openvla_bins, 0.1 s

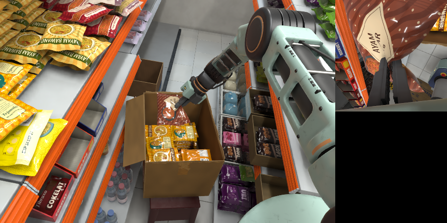R 29 -8 996, -64 60 48, 75 35 56, 5. Camera 1543, 9 -70 -71

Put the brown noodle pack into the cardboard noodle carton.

127 135 135 128 128 128 15
